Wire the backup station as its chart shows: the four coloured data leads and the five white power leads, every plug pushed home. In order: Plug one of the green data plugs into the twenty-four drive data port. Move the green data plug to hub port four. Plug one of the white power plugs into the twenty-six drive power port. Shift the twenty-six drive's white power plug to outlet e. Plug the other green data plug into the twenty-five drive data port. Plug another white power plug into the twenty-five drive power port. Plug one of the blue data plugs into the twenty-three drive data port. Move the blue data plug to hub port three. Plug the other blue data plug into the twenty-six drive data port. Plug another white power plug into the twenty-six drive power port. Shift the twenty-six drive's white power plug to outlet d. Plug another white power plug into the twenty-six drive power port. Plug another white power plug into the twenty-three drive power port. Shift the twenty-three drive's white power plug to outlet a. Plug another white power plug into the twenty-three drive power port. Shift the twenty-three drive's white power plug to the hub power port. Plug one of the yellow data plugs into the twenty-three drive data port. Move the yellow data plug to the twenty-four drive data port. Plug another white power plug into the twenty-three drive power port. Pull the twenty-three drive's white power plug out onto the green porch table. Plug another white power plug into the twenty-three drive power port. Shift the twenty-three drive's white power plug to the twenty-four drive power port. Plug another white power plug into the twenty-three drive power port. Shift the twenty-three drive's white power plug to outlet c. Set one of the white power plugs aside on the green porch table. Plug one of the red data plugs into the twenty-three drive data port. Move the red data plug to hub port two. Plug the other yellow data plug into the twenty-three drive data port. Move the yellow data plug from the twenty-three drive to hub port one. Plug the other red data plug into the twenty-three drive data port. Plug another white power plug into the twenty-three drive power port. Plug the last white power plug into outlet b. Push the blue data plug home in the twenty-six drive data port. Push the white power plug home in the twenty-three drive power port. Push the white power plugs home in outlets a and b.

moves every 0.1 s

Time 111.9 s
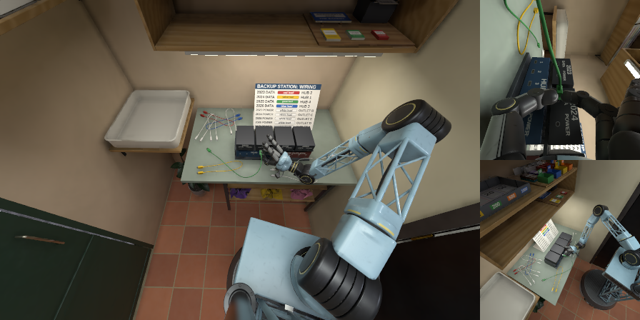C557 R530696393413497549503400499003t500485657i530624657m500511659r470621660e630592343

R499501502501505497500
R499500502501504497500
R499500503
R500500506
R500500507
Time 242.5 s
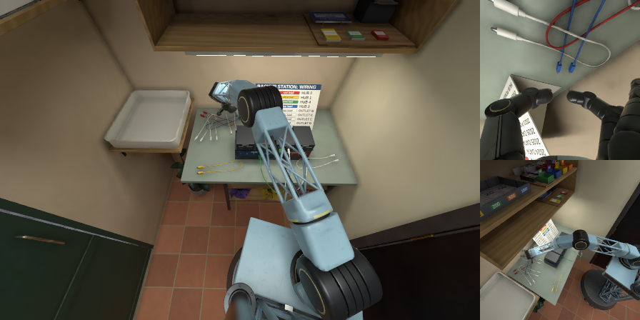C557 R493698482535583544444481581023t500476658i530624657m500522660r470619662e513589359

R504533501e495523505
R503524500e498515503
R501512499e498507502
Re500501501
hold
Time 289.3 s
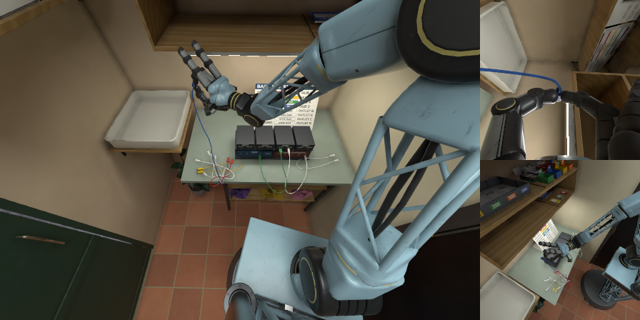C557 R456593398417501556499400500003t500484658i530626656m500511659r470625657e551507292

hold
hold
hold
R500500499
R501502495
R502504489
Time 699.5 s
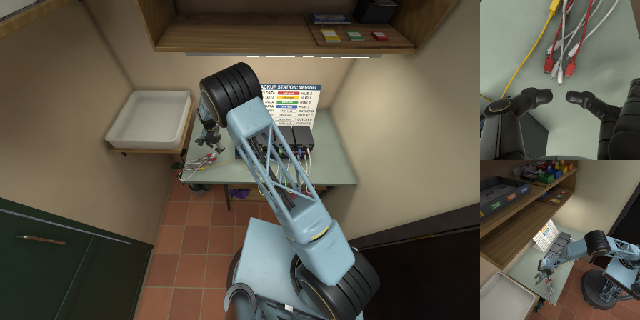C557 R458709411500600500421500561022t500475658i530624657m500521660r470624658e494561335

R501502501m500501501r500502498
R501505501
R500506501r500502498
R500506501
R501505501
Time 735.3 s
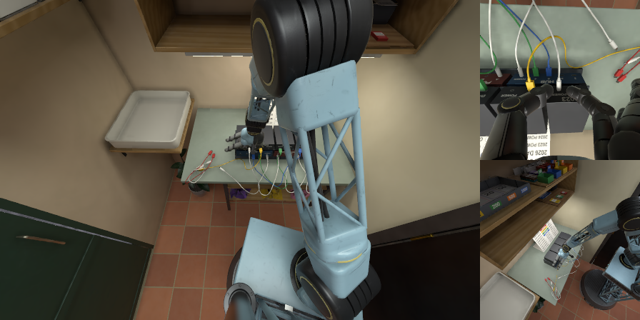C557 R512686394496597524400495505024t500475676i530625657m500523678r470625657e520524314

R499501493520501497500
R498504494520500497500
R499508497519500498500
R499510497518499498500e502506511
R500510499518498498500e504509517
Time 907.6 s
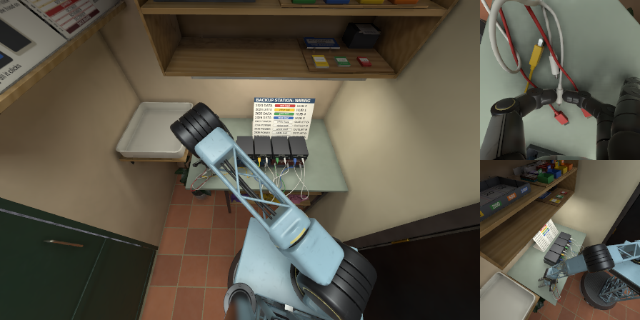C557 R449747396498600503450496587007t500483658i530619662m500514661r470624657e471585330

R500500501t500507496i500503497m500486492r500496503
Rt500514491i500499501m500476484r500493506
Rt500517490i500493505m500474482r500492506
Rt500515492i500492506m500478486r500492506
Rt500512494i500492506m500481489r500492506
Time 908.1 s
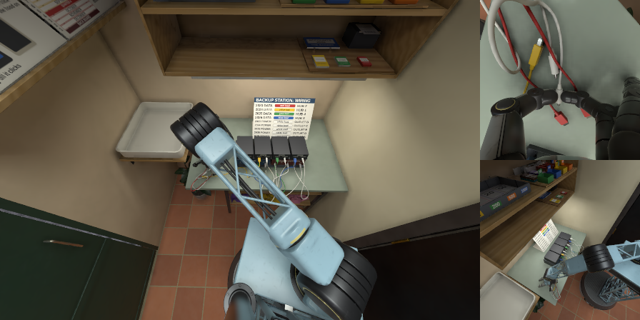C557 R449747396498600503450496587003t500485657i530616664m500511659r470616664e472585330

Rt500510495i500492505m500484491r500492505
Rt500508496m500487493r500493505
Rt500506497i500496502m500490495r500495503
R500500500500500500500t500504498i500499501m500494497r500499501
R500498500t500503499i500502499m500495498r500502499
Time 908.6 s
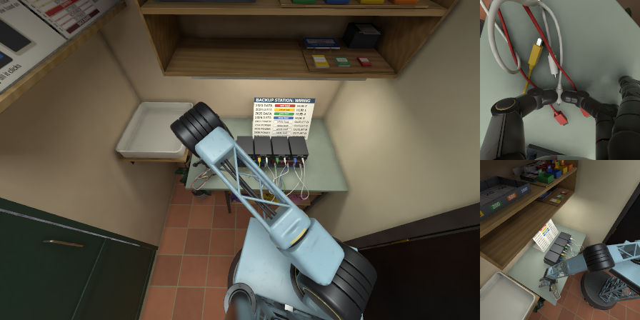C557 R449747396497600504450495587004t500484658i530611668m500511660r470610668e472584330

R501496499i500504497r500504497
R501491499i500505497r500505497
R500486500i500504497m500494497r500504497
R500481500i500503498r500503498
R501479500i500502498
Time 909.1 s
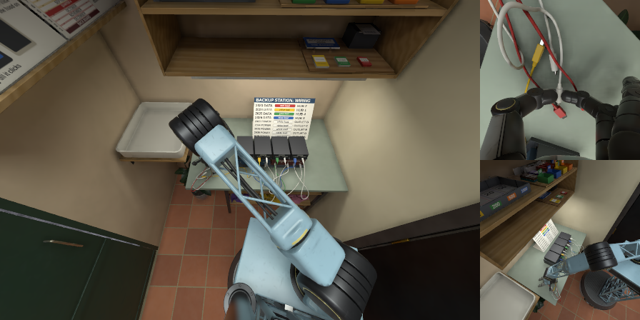C557 R449743396497600504450495587005t500484658i530616664m500512661r470616664e472580329

R500483500
R500491500
hold
R500500500
hold
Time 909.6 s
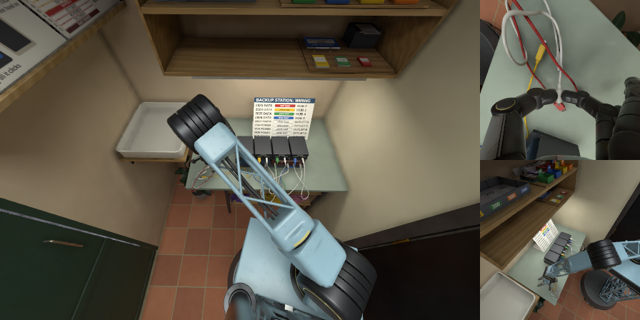C557 R449737396497600504450495587005t500484658i530618662m500512661r470617664e473577327

hold
Ri500507494r500507494
Ri500508493r500510492
hold
hold
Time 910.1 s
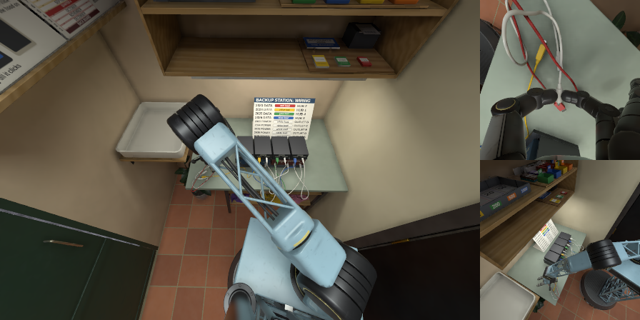C557 R449737396497600504450495587005t500484658i530625657m500512661r470625657e473577327

hold
hold
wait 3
R500514500
R501526500
R501523500
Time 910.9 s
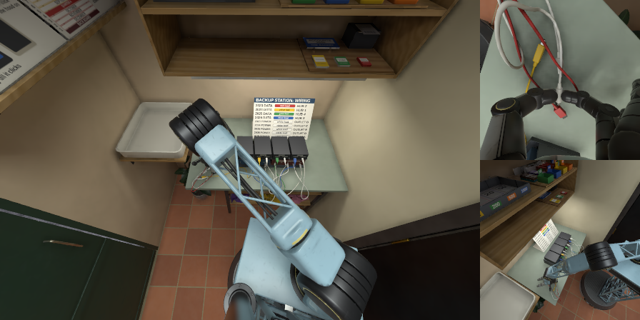C557 R450744396498600504450496587005t500484658i530626656m500512661r470626656e473581329

hold
R501499499
hold
hold
R500500500
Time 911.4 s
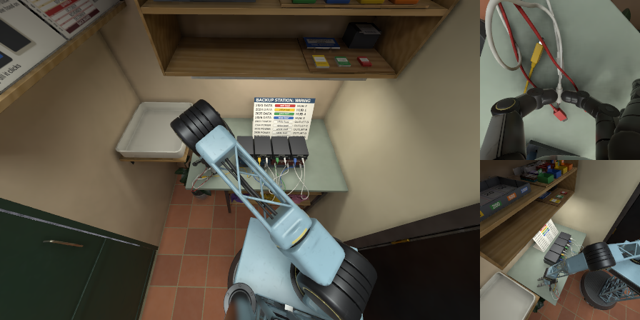C557 R450745396497600504450495587005t500484658i530626656m500512661r470626656e473582330

hold
R500501500
R499502500
R499503500
R500503500
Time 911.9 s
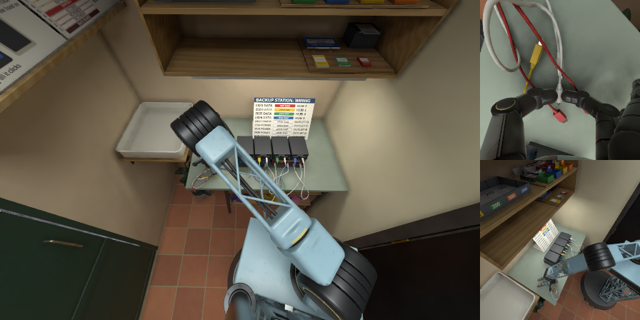C557 R449746396497600504450495587005t500484658i530626656m500512661r470626656e472583330

R501504500
R500503500
R500503500
R500503500
R500500500
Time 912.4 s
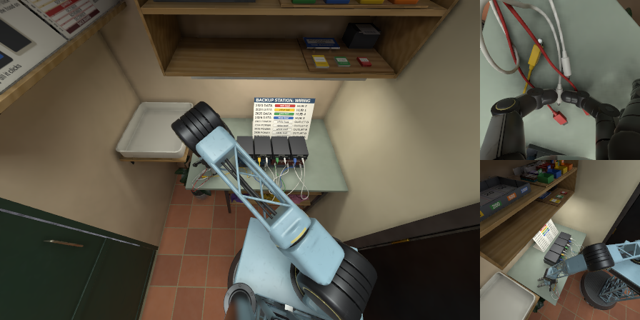C557 R449747396497600504450495587005t500484658i530626656m500512660r470626656e472584331

R500499500
hold
hold
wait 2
Rt500501500i500499501m500502500r500499501
Rt500497500m500506500
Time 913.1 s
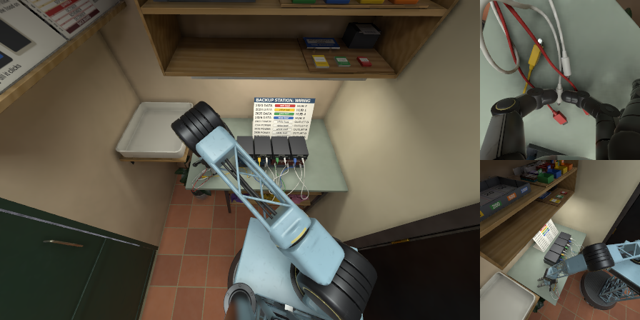C557 R449747396497600504450495587006t500484658i530625656m500513661r470626656e472584331

R500501500t500492500m500511499
Rt500491500m500511499r500499501
Rt500494500m500505500
hold
Rt500498500
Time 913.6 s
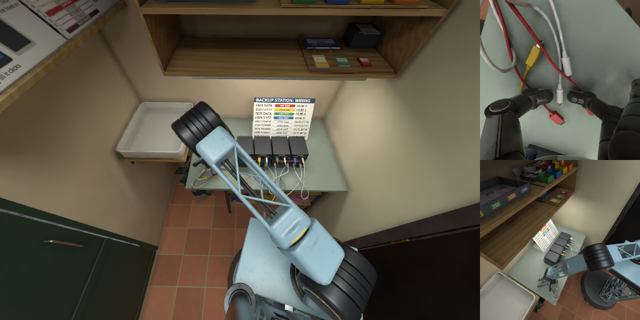C557 R449747396497600504450495587022t500476658i530625657m500522660r470625657e472584331

R501501499m500499500
hold
hold
R500501500
Rt500500501
hold
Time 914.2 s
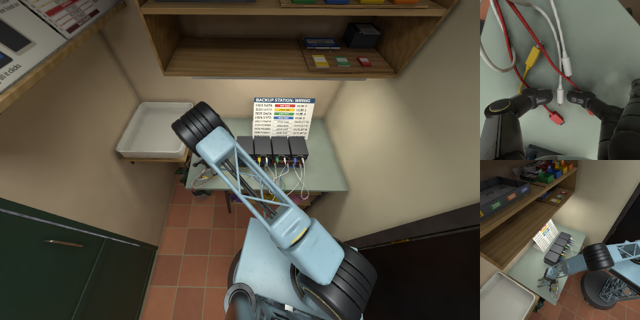C557 R449747396497600504450495587022t500476657i530625657m500521660r470625657e472584331

Rm500498499
Rt500502499i500496504m500495498r500498502
Rt500504499i500493506m500492497r500493506
Ri500493506m500494498r500491507
Ri500492506m500497499r500491507
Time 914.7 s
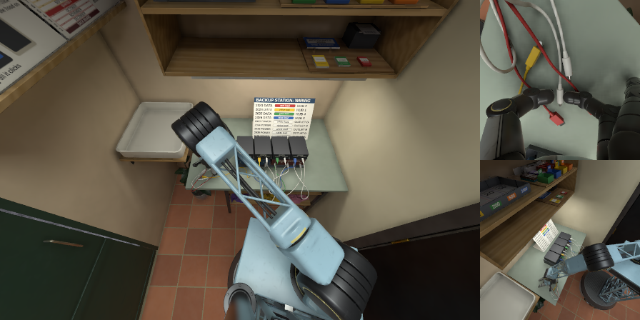C557 R449747396497600504450495587013t500479657i530619662m500515657r470617663e472584331

Rt500498501i500505495m500506502r500506495
Rt500497502i500507494
hold
Rt500497502
Rm500501501
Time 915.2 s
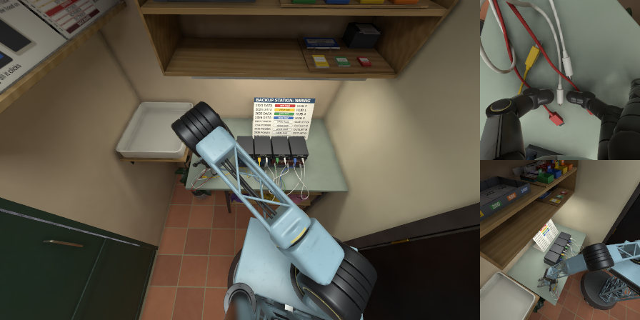C557 R449747396497600504450495587019t500478657i530624657m500521659r470625657e472584331

Rt500497502
hold
Rt500497502
Rt500500501m500499500
Rt500504501m500495500
Rt500505500
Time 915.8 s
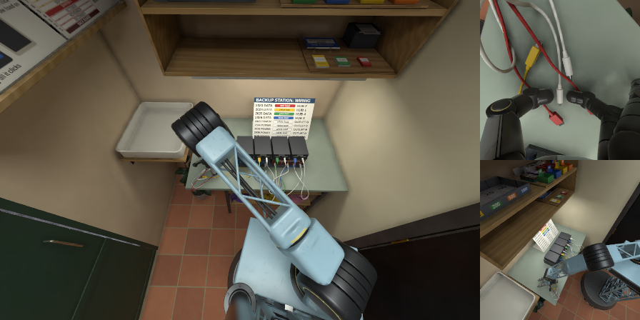C557 R449747396497600504450495587019t500478658i530625657m500520660r470625657e472584331

Rm500495500
Rt500504500m500495500
Rm500495500
Rt500503500m500495500
Rt500503500m500500499
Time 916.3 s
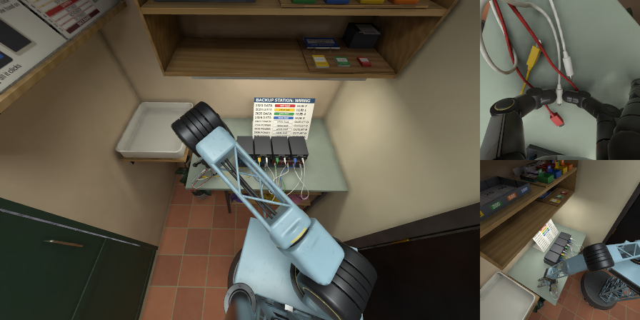C557 R449747396497600504450495587008t500482658i530625657m500513660r470625657e472584331

Rt500505497i500498502m500490494r500498501
R500500500t500512493i500493506m500479487r500495504
Rt500510494m500481489r500493506
R500500500t500508496i500492506m500486493r500492506
Ri500492506m500486492r500492506
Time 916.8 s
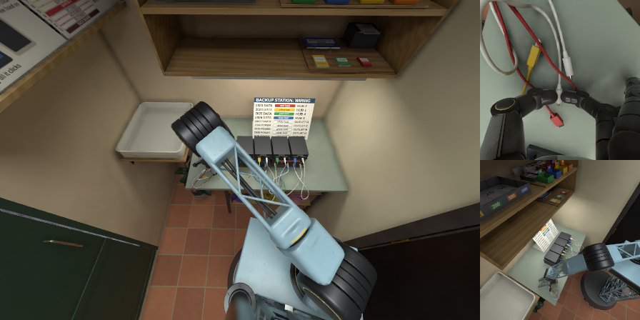C557 R449747396497600504450495587004t500484657i530619662m500511659r470620661e472584331

Rt500509495i500492506m500485492r500493505
Rt500507496i500493505m500488494r500494504
Rt500505497i500497502m500491496r500496503
Rt500503499i500499500m500495498r500499501
Ri500502498r500502498
Ri500504497r500504497
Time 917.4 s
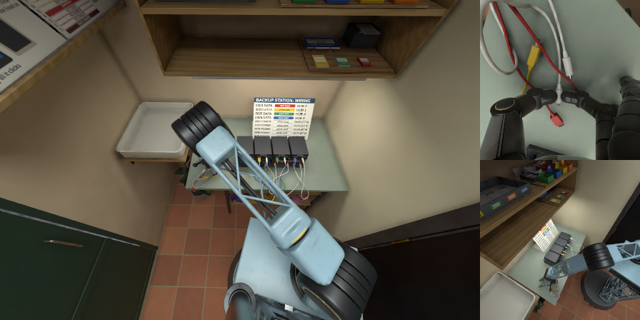C557 R449747396497600504450495587005t500483658i530612667m500511660r470612667e472584331

hold
Ri500504498r500504498
hold
Ri500501499r500501499
Ri500502498r500503498
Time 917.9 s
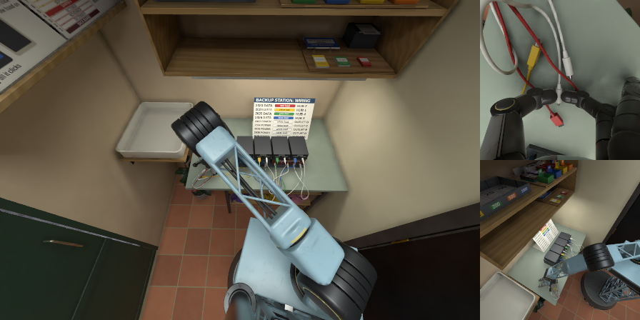C557 R449747396497600504450495587005t500483658i530617664m500511660r470618663e472584331

R500500500i500503497m500495498r500503497
Rt500502499i500505496m500498499r500504497
Rt500499500i500505496m500503500r500505496
Rt500496500i500505496m500507500
Rm500507500r500505496
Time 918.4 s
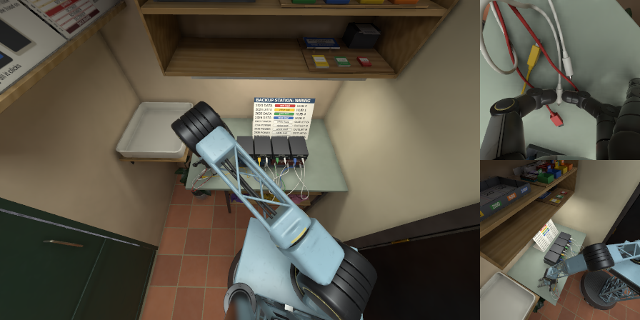C557 R449747396497600504450495587007t500483658i530622659m500513660r470619662e472584331

Rt500496500r500505495
Rr500504496
Rr500504496
hold
hold
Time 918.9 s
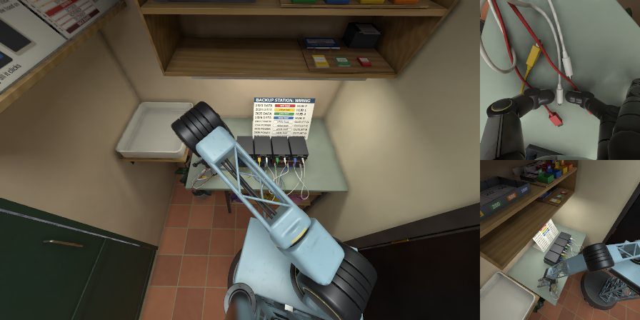C557 R449747396497600504450495587017t500479657i530625657m500519660r470621660e472584331

hold
hold
Rt500500501
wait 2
Rt500503500m500497500r500504496
Rt500505500m500495500
hold
Rt500504500m500495500r500504496
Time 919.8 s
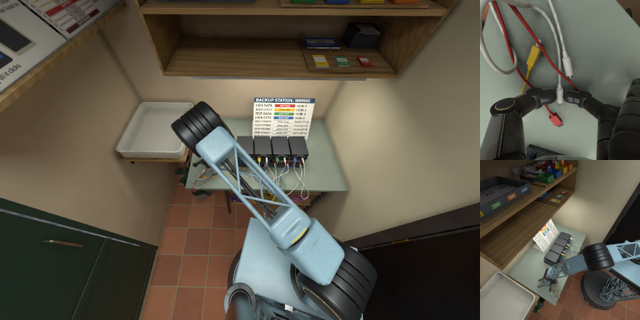C557 R449747396497600504450495587009t500483658i530625657m500515660r470620661e472584331

Rt500504500m500495500
Rt500501500m500499500
Rt500506496i500498501m500490494r500503497
Rt500510494i500495504m500484490r500500499
Rt500507496i500494505m500488494r500499501
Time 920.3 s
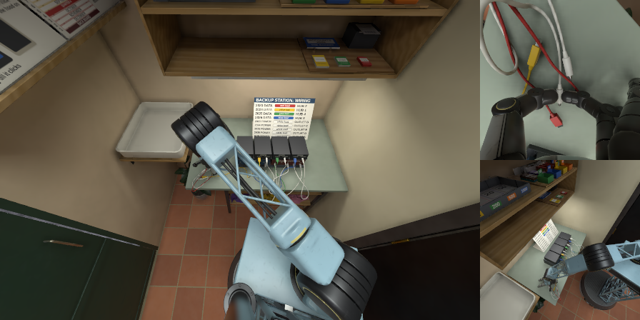C557 R449747396497600504450495587004t500485658i530621660m500512659r470617663e472584331

Rt500504498i500493506m500493497
Ri500493505
Rt500503498i500496503m500495498r500502498
Ri500499500
hold
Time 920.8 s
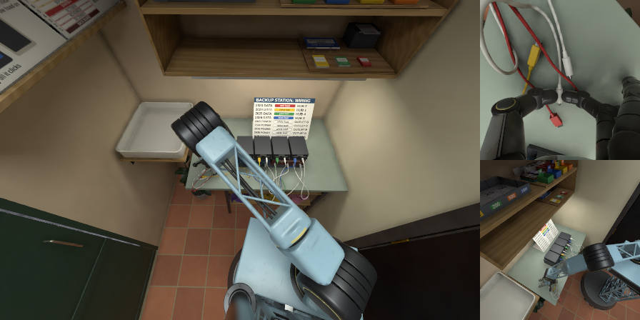C557 R449747396497600504450495587005t500484658i530615665m500512660r470616665e472584331

Ri500502498r500504497
hold
hold
Rt500502499i500502499m500496498
Rt500499499i500504497m500501499r500503497
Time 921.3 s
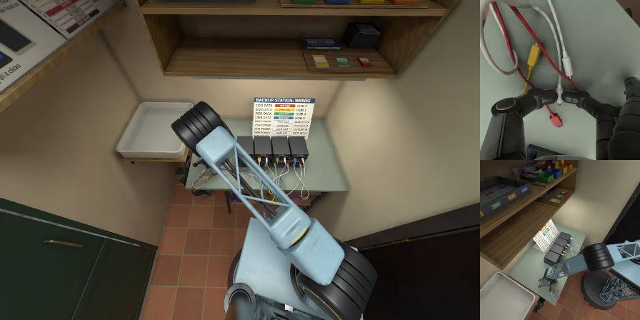C557 R449747396497600504450495587005t500484658i530617663m500512660r470619662e472584331

Rt500494500i500506496m500506500r500505496
Rt500493500i500507495m500508500
Rt500493501m500508501
Rt500496500m500505500r500505496
Rm500502500
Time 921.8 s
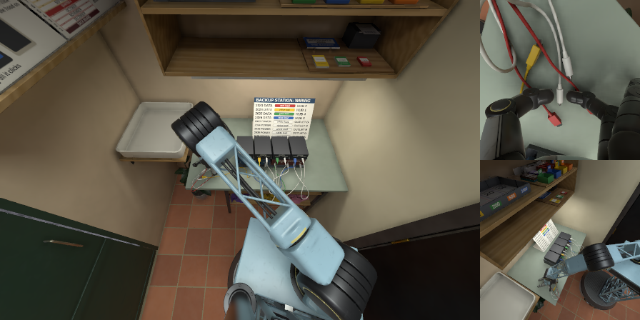C557 R449747396497600504450495587021t500477658i530623658m500521660r470623658e472584331

Rt500498500i500502498
Rt500499500r500501499
hold
hold
R501498500t500500501
hold
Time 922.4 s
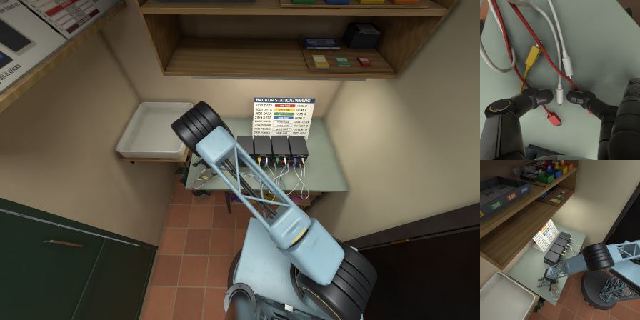C557 R449747396497600504450495587022t500476657i530623659m500521660r470625657e472584331

hold
hold
Rt500502500i500502498m500499500
R500499500t500505500m500495500
hold
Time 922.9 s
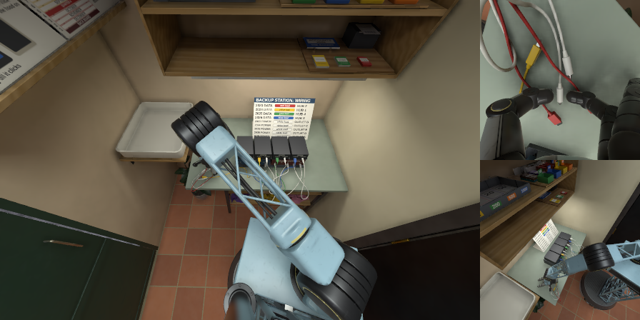C557 R449747396497600504450495587019t500478658i530622659m500520660r470625657e472584331

Rt500505500m500495500
Rt500504500m500495500
Rm500495500
Rt500504499m500495500
Rt500504499m500495500
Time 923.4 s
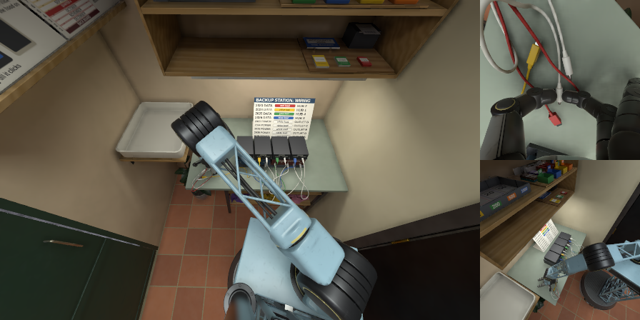C557 R449746396497600504450495587006t500483658i530622660m500513660r470625657e472584331

Rt500504499m500501500
Rt500503498i500502498m500494497r500498502
Rt500503498i500500499m500493497r500496503
Rt500503497i500499501m500492496r500495504
Rt500504497i500499501m500492496r500496503
